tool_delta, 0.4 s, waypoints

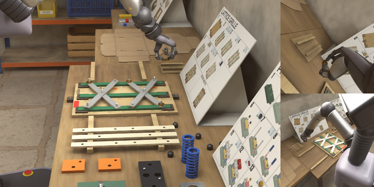R 100 563 1604, 0 100 -1, 98 0 21, 8, tips 15 24 91, 15 52 92, 6 38 53, -8 36 47. Base. Camera 628, 0 40 92, 100 -1 0

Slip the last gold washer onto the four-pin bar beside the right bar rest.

R389406489499500445492t500505497i501493496m500500500r500500500 B500500500
